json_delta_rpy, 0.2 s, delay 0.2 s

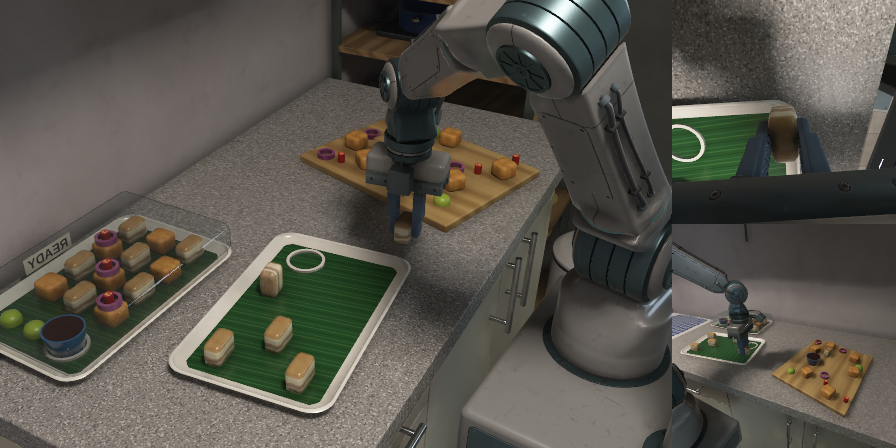R 370 10 81, 0 -2 -100, -97 -22 1, 23. Camera -81 850 682, 48 -70 -53, -83 -57 0

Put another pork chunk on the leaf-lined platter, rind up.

{"arm": {"position": {"x": 0.5, "y": 46.6, "z": -1.2}, "rotation": {"roll": 0.0, "pitch": -0.1, "yaw": -0.5}, "grip": 0.19}}
